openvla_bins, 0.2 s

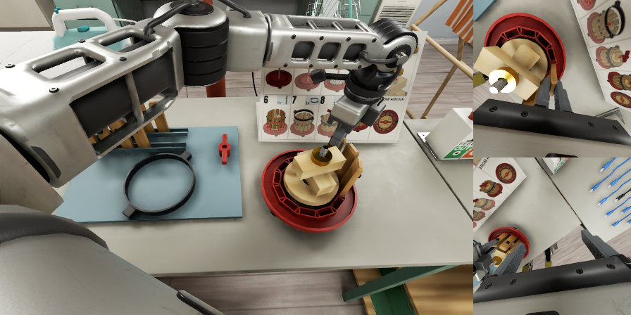R 472 -77 347, 0 62 78, 90 34 -27, 110. L 227 -41 513, 0 62 78, 69 -57 45, 11. Base. Head 26 52. Camera 525, 0 -62 -78

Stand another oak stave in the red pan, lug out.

128 128 128 128 128 128 255 128 128 128 128 128 128 60 128 128 128 128 128
